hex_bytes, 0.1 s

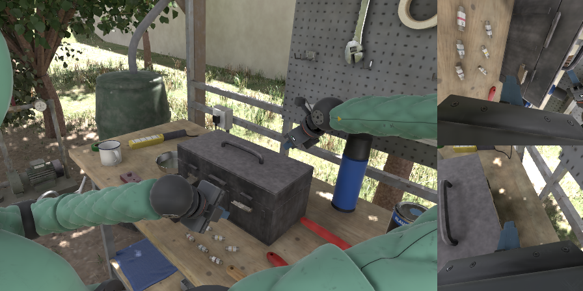R 230 396 841, -29 73 61, 79 -17 59, 0. L 24 483 604, 53 64 55, 45 -77 46, 0. Camera 602, 1 43 90, 100 -2 0

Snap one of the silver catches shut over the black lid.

7DF804826800800800FFF8027FC83B800800800FFF
